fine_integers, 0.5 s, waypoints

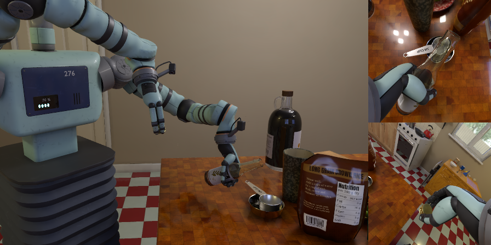R 396 103 249, 4 17 -98, 76 -64 -8, 21, tips 13 22 104, 18 56 105, 3 55 105. L 499 258 73, 19 -78 -60, -21 -63 75, 4, tips 11 -29 101, 17 -48 102, 3 -43 97. Camera 879 -349 429, -64 73 -25, 75 66 0
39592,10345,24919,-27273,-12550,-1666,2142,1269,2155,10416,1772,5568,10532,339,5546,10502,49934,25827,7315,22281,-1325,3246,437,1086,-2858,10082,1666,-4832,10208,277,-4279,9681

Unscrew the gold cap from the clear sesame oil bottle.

39577,10335,24914,-27260,-12603,-1675,701,1474,4243,9718,1695,4207,10101,401,4758,10250,50230,26100,5915,21994,-22,1149,0,1654,-5548,8980,1665,-3529,9792,399,-3967,9512
